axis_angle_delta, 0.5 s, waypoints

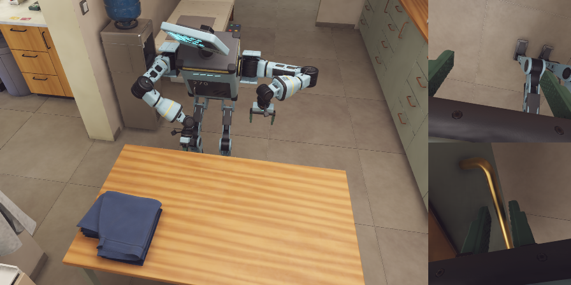R 544 -64 720, 59 0 -81, -81 0 -59, 24. L 349 345 885, -8 1 -100, -1 -100 -1, 108. Base. Camera 1740 313 2033, -71 -12 -69, -17 99 0

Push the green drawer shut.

right position: -0.7 0.0 1.1; rotation: 0.43 -0.52 -0.74 0.3; gripper: 2.4
left position: 0.0 0.0 0.0
base: 0.0 0.0 0.0
